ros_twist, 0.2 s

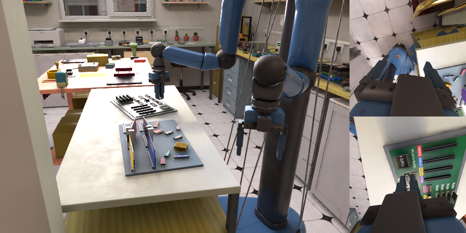R 367 -367 67, 0 1 -100, 99 12 1, 14. L 354 365 114, 1 1 -100, 81 -59 0, 94. Base. Camera 827 879 477, -37 -85 -37, -92 40 0

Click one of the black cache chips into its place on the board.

right_twist: {linear: {x: -0.045, y: -0.126, z: -0.037}, angular: {x: 0.00, y: 0.00, z: 0.00}}
right_gripper: {position: 0.000}
left_twist: {linear: {x: 0.000, y: 0.000, z: 0.000}, angular: {x: 0.00, y: 0.00, z: 0.00}}
left_gripper: {position: 0.094}
cmd_vel: {linear: {x: 0.000, y: 0.000}, angular: {z: 0.00}}
